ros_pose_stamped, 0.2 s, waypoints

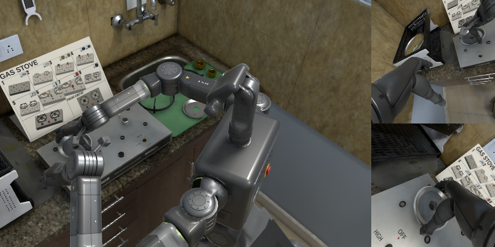R 597 70 929, 3 1 -100, 100 9 3, 96, tips 15 -21 118, 21 112 120, 4 114 121, -12 111 119, -28 105 102. L 395 310 1111, 0 0 -100, -100 0 0, 96, tips 15 12 123, 21 -106 124, 4 -106 125, -13 -107 122, -28 -104 102. Base. Camera -129 724 2039, 27 -63 -72, -89 -45 6
right_pose: {position: {x: 0.5975, y: 0.0704, z: 0.9293}, orientation: {x: 0.676, y: 0.737, z: 0.011, w: 0.008}}
right_gripper: {position: 0.0960}
right_thumb: {thumb_x: 0.0151, thumb_y: -0.0211, thumb_z: 0.1183}
right_index: {index_x: 0.0211, index_y: 0.1124, index_z: 0.1201}
right_middle: {middle_x: 0.0039, middle_y: 0.1144, middle_z: 0.1210}
right_ring: {ring_x: -0.0124, ring_y: 0.1108, ring_z: 0.1194}
right_little: {little_x: -0.0285, little_y: 0.1050, little_z: 0.1018}
left_pose: {position: {x: 0.3952, y: 0.3097, z: 1.1109}, orientation: {x: 0.707, y: -0.707, z: 0.000, w: 0.002}}
left_gripper: {position: 0.0960}
left_thumb: {thumb_x: 0.0151, thumb_y: 0.0120, thumb_z: 0.1231}
left_index: {index_x: 0.0211, index_y: -0.1057, index_z: 0.1242}
left_middle: {middle_x: 0.0040, middle_y: -0.1062, middle_z: 0.1253}
left_ring: {ring_x: -0.0125, ring_y: -0.1069, ring_z: 0.1215}
left_little: {little_x: -0.0281, little_y: -0.1044, little_z: 0.1022}
base: {forward: 0.0000, left: 0.0000, turn_left: 0.000}

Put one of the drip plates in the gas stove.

right_pose: {position: {x: 0.5965, y: 0.0696, z: 0.9305}, orientation: {x: 0.676, y: 0.737, z: 0.011, w: 0.008}}
right_thumb: {thumb_x: 0.0138, thumb_y: -0.0155, thumb_z: 0.1202}
right_index: {index_x: 0.0203, index_y: 0.1060, index_z: 0.1229}
right_middle: {middle_x: 0.0038, middle_y: 0.1096, middle_z: 0.1223}
right_ring: {ring_x: -0.0122, ring_y: 0.1078, ring_z: 0.1205}
right_little: {little_x: -0.0285, little_y: 0.1051, little_z: 0.1018}
left_pose: {position: {x: 0.3952, y: 0.3098, z: 1.1109}, orientation: {x: 0.707, y: -0.707, z: 0.000, w: 0.001}}
base: {forward: 0.0000, left: -0.0001, turn_left: 0.000}
